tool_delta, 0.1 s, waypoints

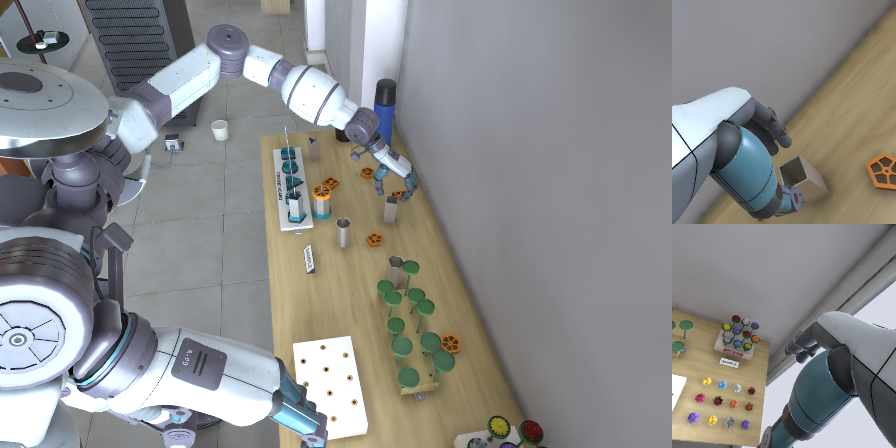R -94 484 177, 0 100 0, 99 0 -12, 119, tips 21 -14 152, 30 130 154, 6 130 155. L 188 967 1065, 0 100 0, -97 0 23, 55, tips 22 -20 153, 33 -95 155, 9 -96 154. Base. Camera 1931, 0 72 69, 100 0 0

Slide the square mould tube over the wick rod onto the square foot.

R500500500t500500500 L500500504500500500501t500500500i500499500m500500500 B500500500
